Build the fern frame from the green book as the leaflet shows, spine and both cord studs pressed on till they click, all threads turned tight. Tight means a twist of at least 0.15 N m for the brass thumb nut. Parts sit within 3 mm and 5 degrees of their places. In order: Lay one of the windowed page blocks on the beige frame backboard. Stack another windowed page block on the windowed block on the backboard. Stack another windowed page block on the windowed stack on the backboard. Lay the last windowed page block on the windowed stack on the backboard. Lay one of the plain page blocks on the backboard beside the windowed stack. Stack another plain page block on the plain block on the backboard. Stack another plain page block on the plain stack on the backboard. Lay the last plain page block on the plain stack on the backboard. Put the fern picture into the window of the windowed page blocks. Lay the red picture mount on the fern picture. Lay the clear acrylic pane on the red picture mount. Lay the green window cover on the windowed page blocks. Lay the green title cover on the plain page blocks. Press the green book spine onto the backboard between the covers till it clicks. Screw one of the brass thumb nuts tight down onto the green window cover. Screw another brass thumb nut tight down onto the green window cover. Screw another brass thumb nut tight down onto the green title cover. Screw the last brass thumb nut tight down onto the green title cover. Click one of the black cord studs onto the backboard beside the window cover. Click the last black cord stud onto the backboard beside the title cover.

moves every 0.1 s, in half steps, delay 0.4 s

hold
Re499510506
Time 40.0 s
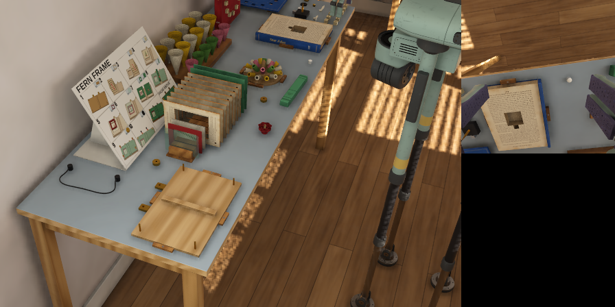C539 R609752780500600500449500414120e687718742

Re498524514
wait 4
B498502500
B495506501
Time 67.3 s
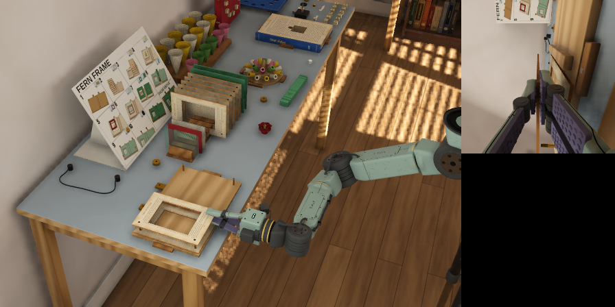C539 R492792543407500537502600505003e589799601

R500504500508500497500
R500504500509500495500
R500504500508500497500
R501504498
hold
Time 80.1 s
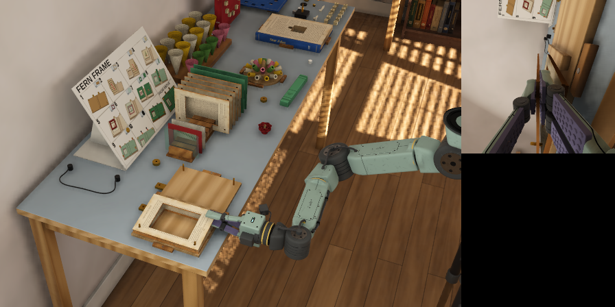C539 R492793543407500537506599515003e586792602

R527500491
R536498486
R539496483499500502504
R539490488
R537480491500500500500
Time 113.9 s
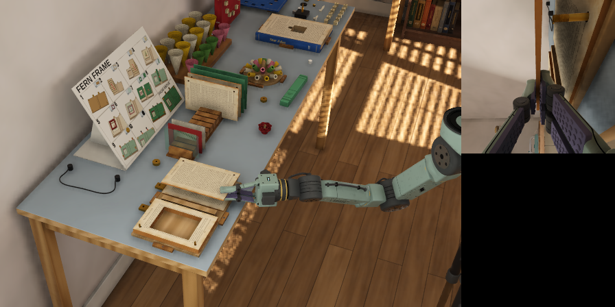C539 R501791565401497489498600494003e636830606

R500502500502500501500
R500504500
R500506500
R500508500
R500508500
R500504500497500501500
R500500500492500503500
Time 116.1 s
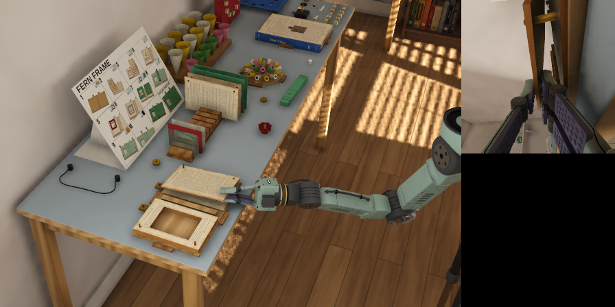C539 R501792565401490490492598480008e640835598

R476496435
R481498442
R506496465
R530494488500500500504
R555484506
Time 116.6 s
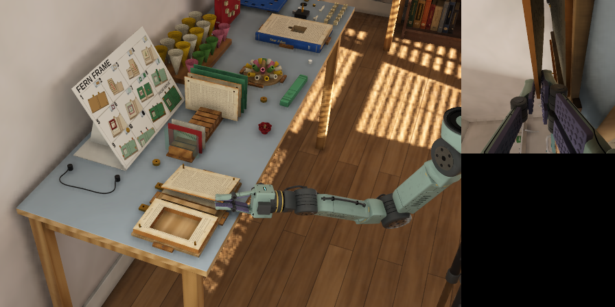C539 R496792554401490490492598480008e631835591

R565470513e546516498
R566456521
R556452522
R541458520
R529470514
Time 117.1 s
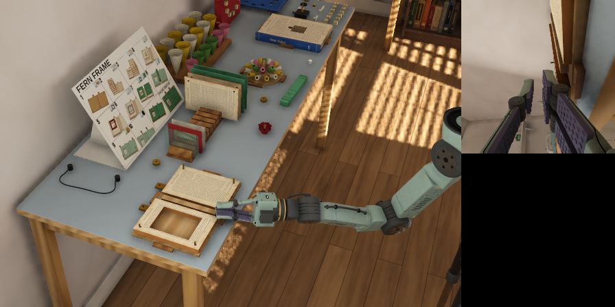C539 R503789548401490490492598480012e637838588

R514486507
hold
hold
hold
hold
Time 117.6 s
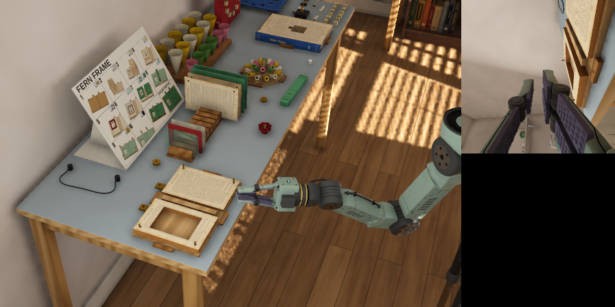C539 R514779553401490490492598480012e641838590

R503498517508500497500
R508496539519500493500
R513494564529500490500
R516494581538500485500
R520490596544500482500
R520490601547500481500
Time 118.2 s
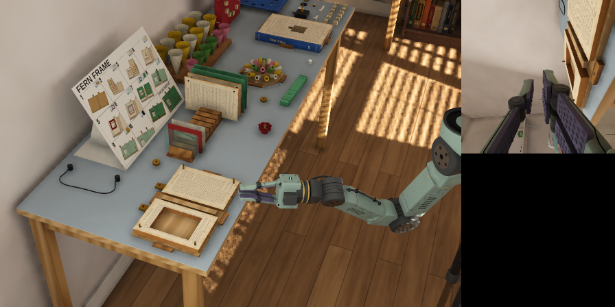C539 R515779557401493490494599486012e641837596

R518492604548500479500
R517496604548500479500
R514498609550500480500
R511502610550500480500
R508504613549500481500
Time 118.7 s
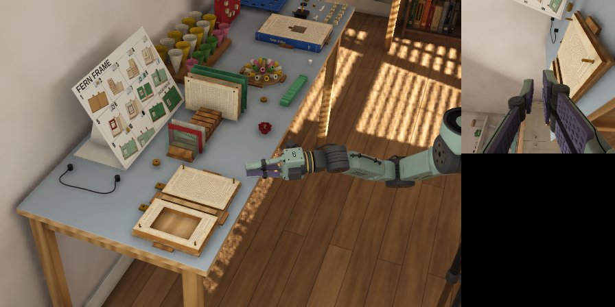C539 R520777581401512491510596525012e645816630

R505508609547500481500
R502512616550500480500
R498514615550500480500
R497518616547502481500e522410519
R494520617547502481500e514420513
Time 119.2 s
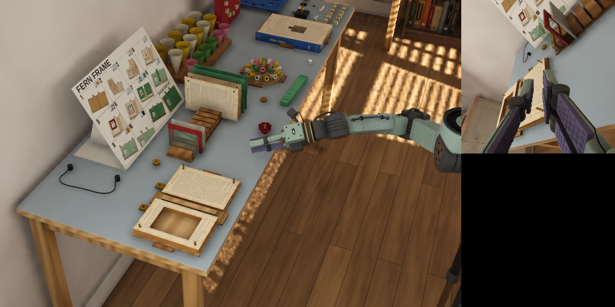C539 R523777606405530499523577560012e654790648

R495520615547500481500
R495520615549500481500
R495518602544500483500
R494516586536500484500
R489514568528500489500
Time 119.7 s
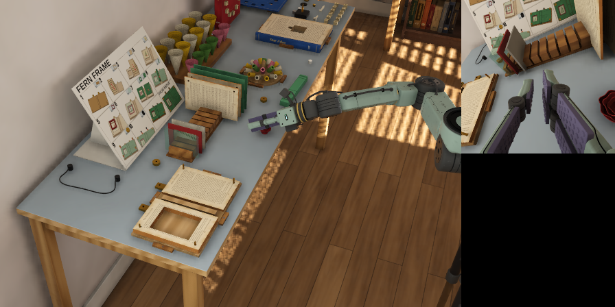C539 R522782640412544518535534587012e662760656

R485516550520502492500
R475520534511502496500
R465520523505500498500
R462522519
R462522515
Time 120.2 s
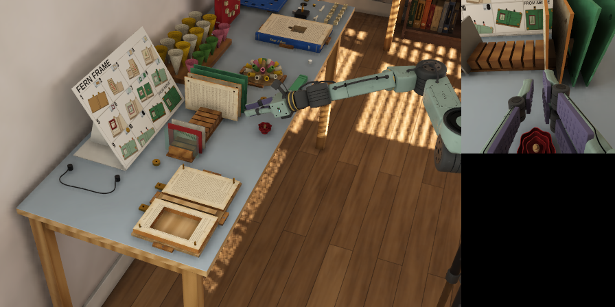C539 R520787661418547532537503593012e659749657

R464522514
R470518512
R481510507
hold
hold
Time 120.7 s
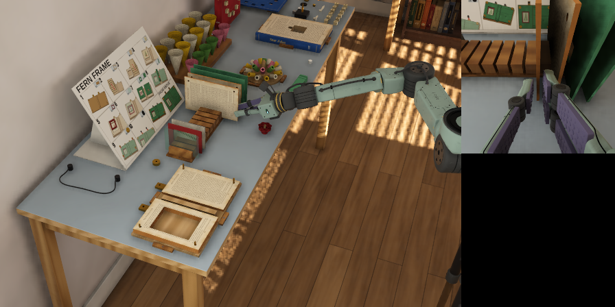C539 R511792666418547533537500593012e652751656

R500500500
R500500500500500500488
hold
hold
hold
hold
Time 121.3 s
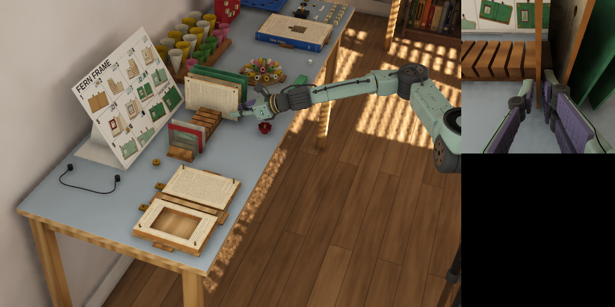C539 R508794667418547533537500593012e648753656

hold
hold
hold
R500496500
R502476501
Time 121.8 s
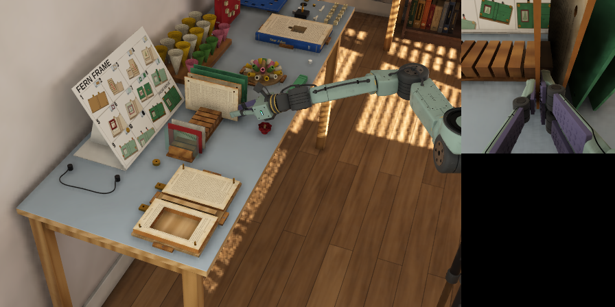C539 R508794667418547533537500593003e648753656

R505452498
R518424495
R530408488
R547408481
R555418478
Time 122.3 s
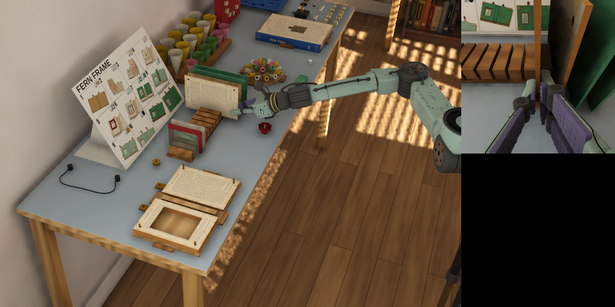C539 R508791667418547533537500593003e648752656

R549438481
R536456486
R517478493
hold
hold
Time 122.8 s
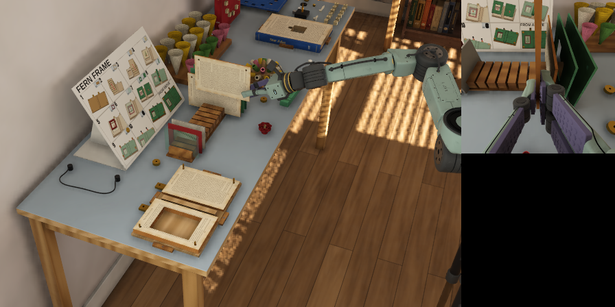C539 R520768663418547533537500593003e660733655

hold
hold
R495502482493500505500
R492504461483500507500
R486506433472500511500
R481506415462500515500
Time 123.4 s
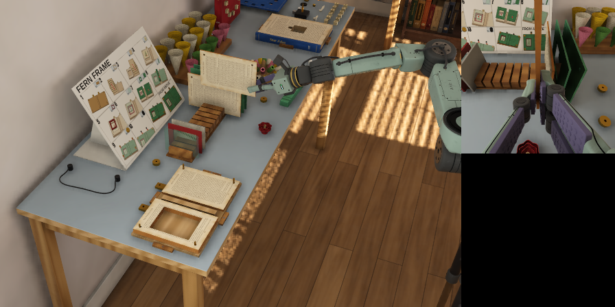C539 R522765662418547533537500593003e662731654

R477508400456500518500
R477510396454500518500
R477508391453500519500
R476508389453498519500
R477510391453498519500
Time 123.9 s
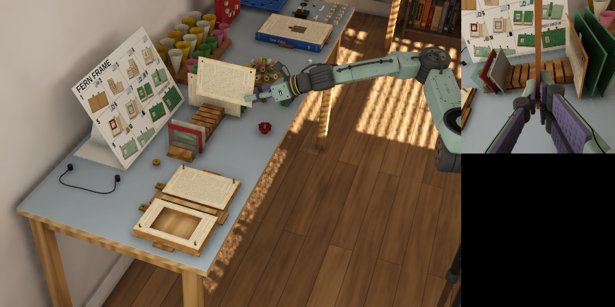C539 R519766647414546522536525590003e660738656

R475512390450500520500
R475516390450500520500
R476520393453500519500
R477524391453498519500
R478526389453498519500
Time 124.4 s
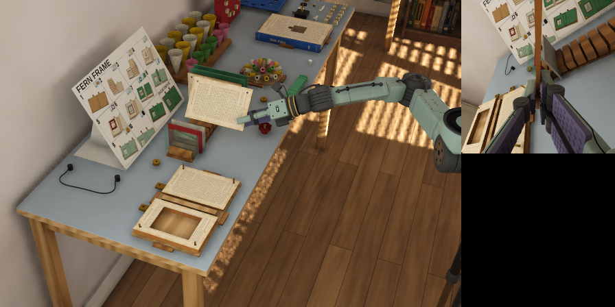C539 R512769616406534503527569567003e647768655

R476532393453500519500
R476534393453500519500
R477536400456500518500
R481534406458500518500
R486530429469500514500
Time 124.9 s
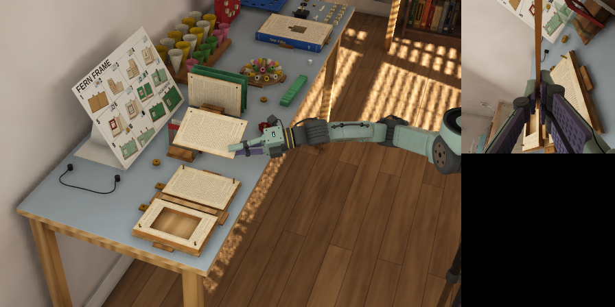C539 R506774590402518492515593535003e637794644

R491526449478500509500
R493528468486500506500
R497532483491500505500
R499536493
R501532498
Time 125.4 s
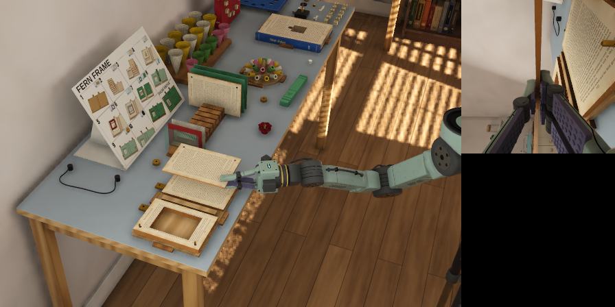C539 R501784566401500489500600499003e631826611

R500518500
hold
hold
hold
R500500500
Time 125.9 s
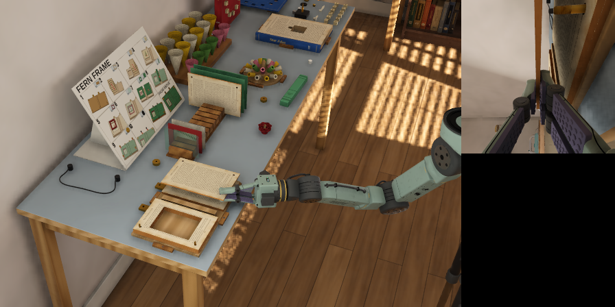C539 R500791564401497489498600495003e636832604

R500502500
R500506500
R500508500
R500506500
R500506500
R500504500497502501500
R500502500492502503500
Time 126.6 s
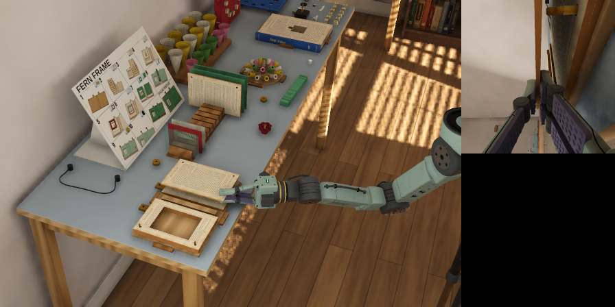C539 R500792564401497489498600495003e636832604

R500498500488500506500
R501496503488500507500
R502496501488500507500
R502496501487500505500
R499498502489500504500
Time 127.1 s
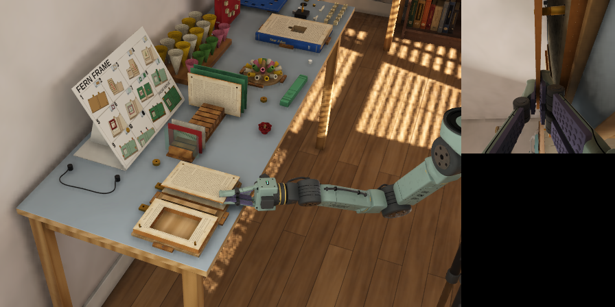C539 R500793564401496490497600492003e637833602

R500498500
hold
hold
hold
R500500500500500500510
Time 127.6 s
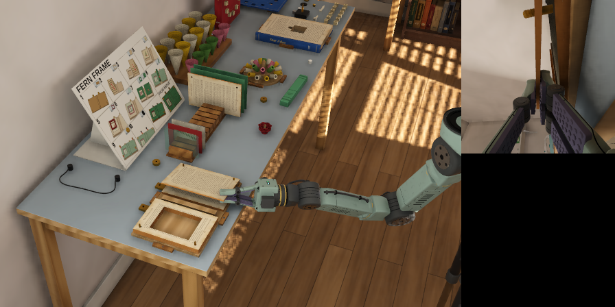C539 R500792564401490490492598481003e639836596

R500500500500500500503
R497498492
R491498478
R484498459
R478498445
R478496440
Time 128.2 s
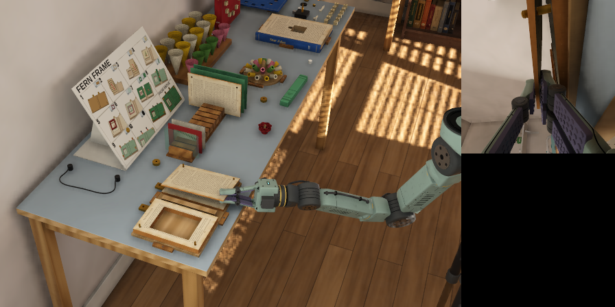C539 R500792564401490490492598481008e639836596

R479496443
R492494456
R518496477
R543490499500500500504
R560478509
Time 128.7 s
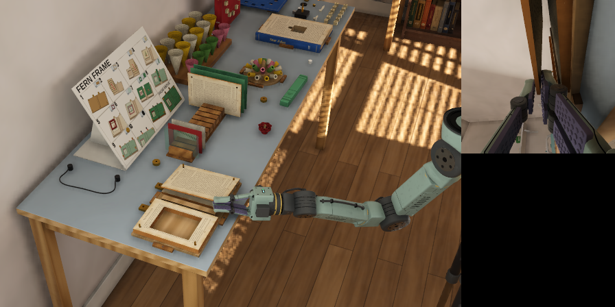C539 R495792552401490490492598481008e631836590

R565464513
R562452519
R549452517
R534464512
R521478508
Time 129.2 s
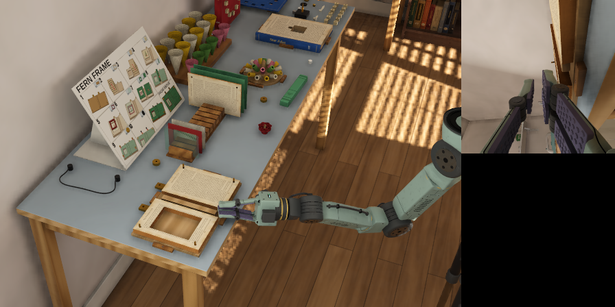C539 R504788549401490490492598481012e638839585

R509490504
hold
hold
hold
R504498520508500497500
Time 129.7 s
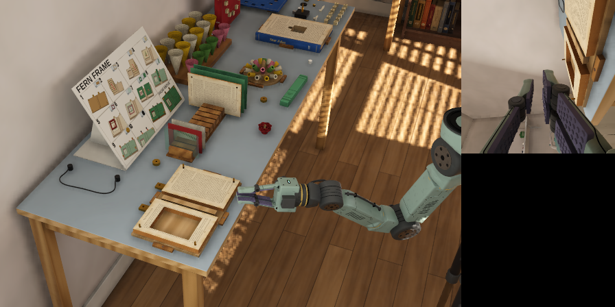C539 R514779552401490490492598481012e641839586

R509496542517500493500
R515494570529500490500e500466600
R519494585538500485500e504448631
R522492602544500482500e509428647
R524490611548500479500
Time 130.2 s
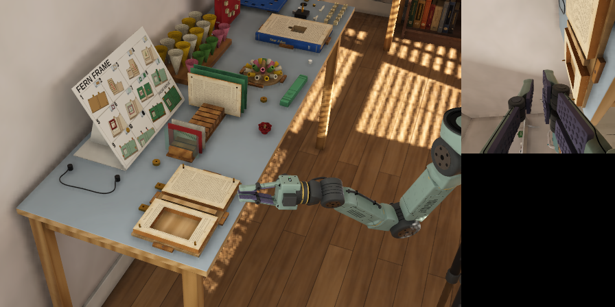C539 R514779554401492490494599484012e641839587

R523492613550500480500
R520494614549500481500
R518498615549500481500
R514502618548500479500
R511506616548500479500
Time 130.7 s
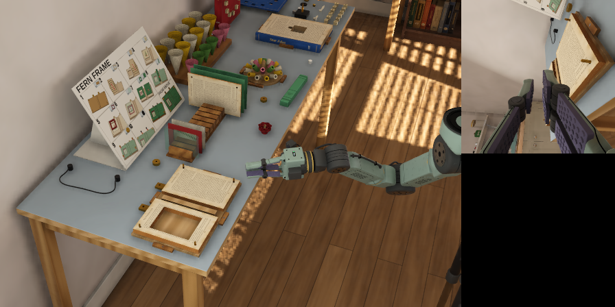C539 R520777579401510491508597521012e644825619

R507508619550500480500
R504512620549500481500
R501516623547502481500e534402534
R499518622547502481500e528416525
R498518623550500480500e520418519
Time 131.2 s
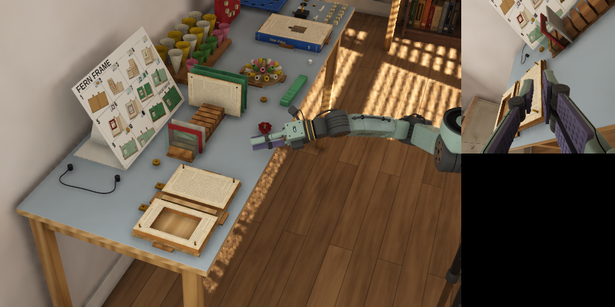C539 R524778612405532501525573564012e659789649

R498520623550500480500e511420514
R497520625547500481500
R498518610542500482500
R498514592536502486500
R490514571528502489500
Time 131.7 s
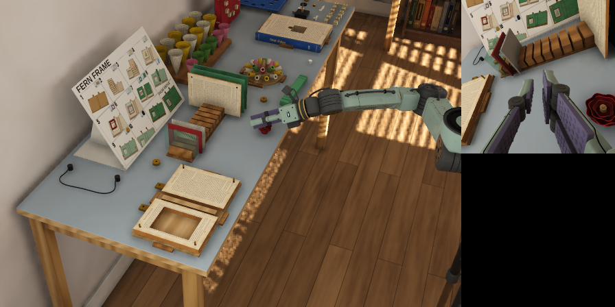C539 R524782645412544518535533588012e665766656

R483516549519500493500
R475518534511500496500
R468522525505500498500
R463524518
R462524515
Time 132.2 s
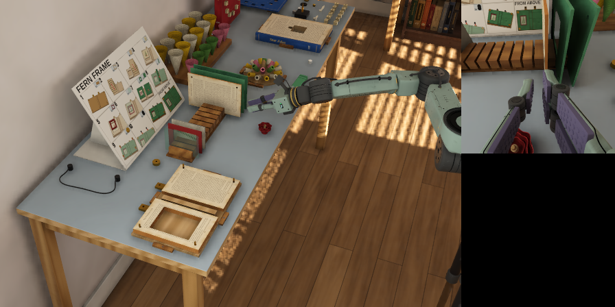C539 R522786667417547531537503593012e663755657

R464520514
R468516511
R481510507
R495504502
hold
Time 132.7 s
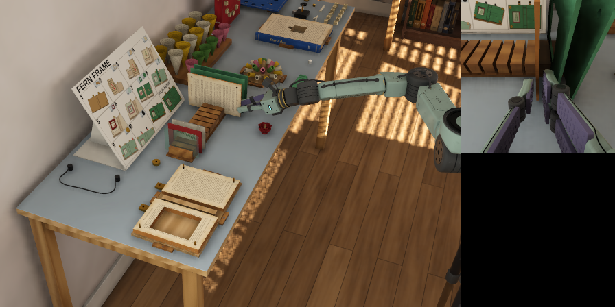C539 R513792672418547532537500593012e654758656

hold
R500500500500500500488
hold
hold
hold
hold
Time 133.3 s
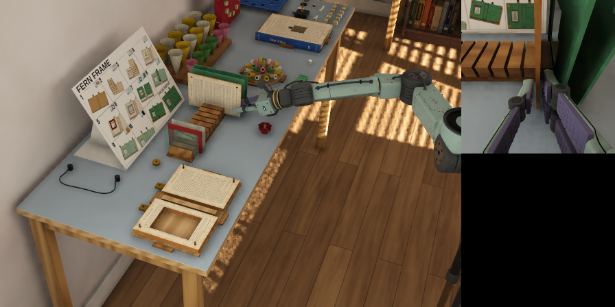C539 R511794673418547533537500593012e651758656

hold
hold
hold
R500496500
R501478498
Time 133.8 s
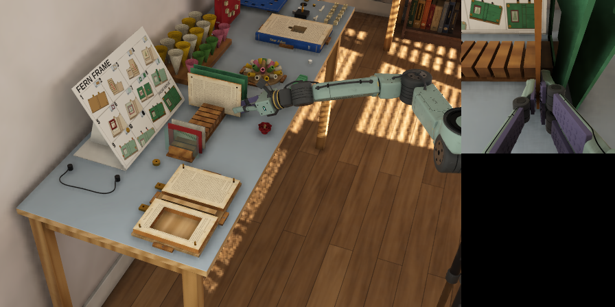C539 R511794673418547533537500593003e651758656

R505452498
R519424493
R532408489
R546406482
R555418478500500500500
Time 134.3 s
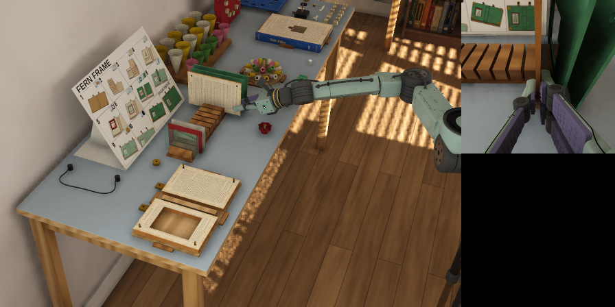C539 R511791673418547533537500593003e651757656

R550438480
R534456485
R517478493
hold
hold
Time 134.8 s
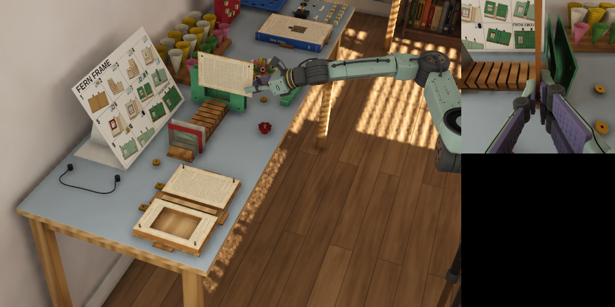C539 R522768669418547533537500593003e663740656

hold
hold
R495502482492500503500
R490504457483500507500
R483506430472500513500
R479506410461500517500
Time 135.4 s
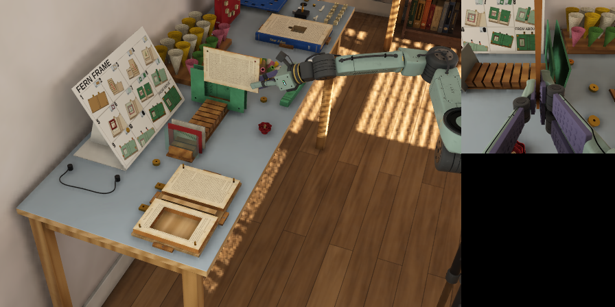C539 R524765668418547533537500593003e665738655

R476508397456500518500
R474508388451500519500
R474510388451500519500
R475510386450498520500
R474510388452498521500
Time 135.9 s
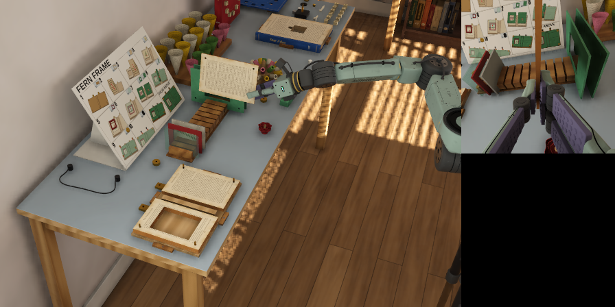C539 R520766649413545520536530589003e661749657

R473510385452500521500
R472514382450500520500
R474516388450500520500
R474520388450498520500
R476524389453500519500
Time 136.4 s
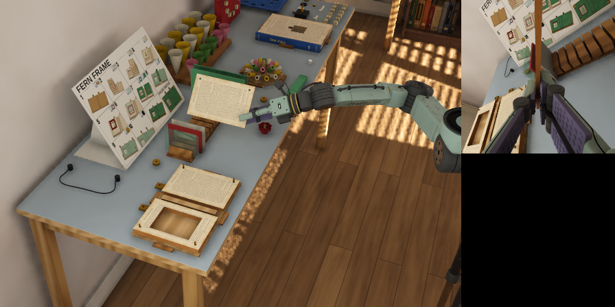C539 R513769619406533502527571566003e650774654

R473530385450500520500
R473532385450500520500
R476532393455500520500
R479530401457500519500
R482528418464500514500
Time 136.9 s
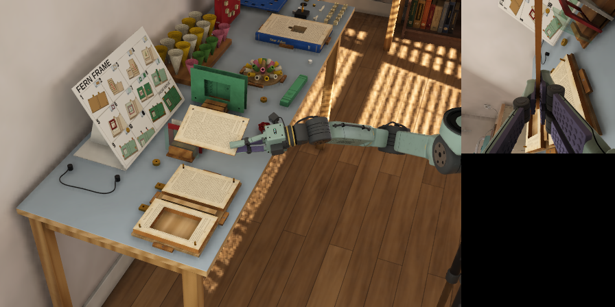C539 R507774593402517492513594532003e639800641

R488524443475500510500
R493528463485500508500
R496532480491500505500
R497536492
R498532499
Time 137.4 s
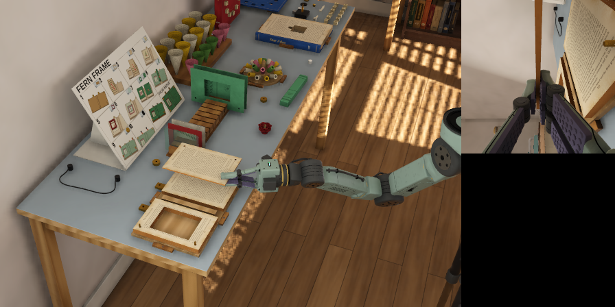C539 R501782567401497489498600493003e632830606

R500520500
hold
hold
hold
R500502500
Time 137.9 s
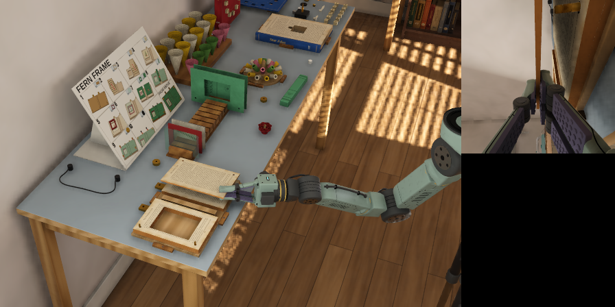C539 R500790564401495490496599489003e636834599

R502502501499500502500
R502504501
R500506500
R498508499
R500506500
R500504500497500501500
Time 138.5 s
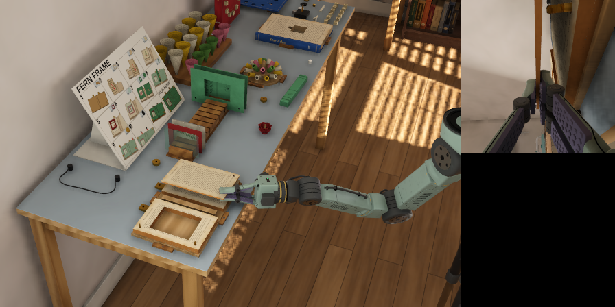C539 R500790564401494490495599489003e637835598

R502500501491500505500
R501498503486500506500
R501498503486500506500
R499498502489500504500
hold
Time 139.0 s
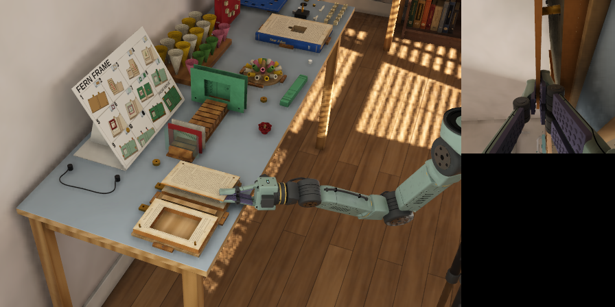C539 R500792564401493490494599486003e638836596

hold
hold
R500500500499500502510
R500500500499500502503
R497500492500500500500
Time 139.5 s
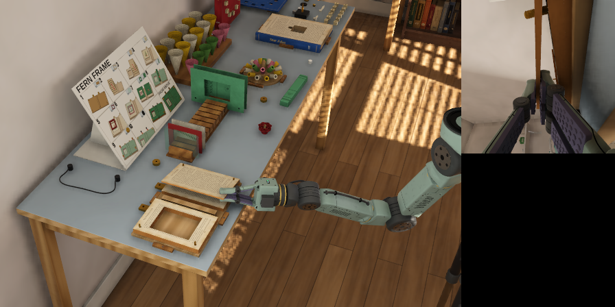C539 R500792564401489491492597478003e639837592

R490500475
R485498457
R480496446
R477496442
R477496442
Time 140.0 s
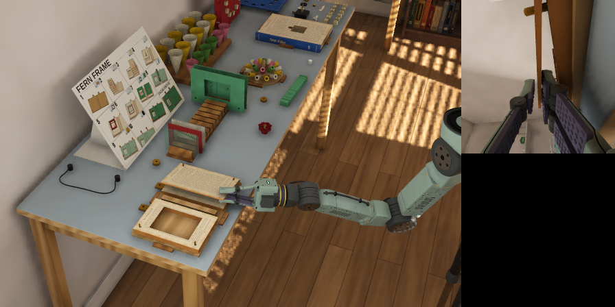C539 R500791563401489491491597478008e639837592

R494496457
R518498477
R544490497500500500504
R561478507
R565462513
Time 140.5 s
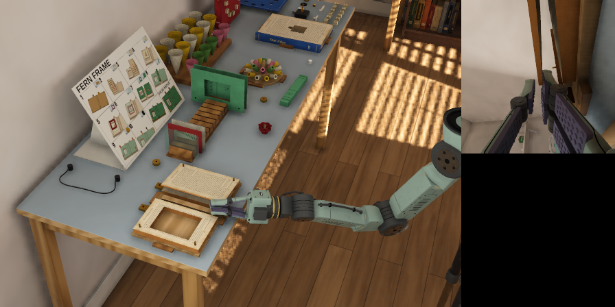C539 R494790549401489490491597478008e631836587

R560452518
R549454519
R535462515
R521478508
hold
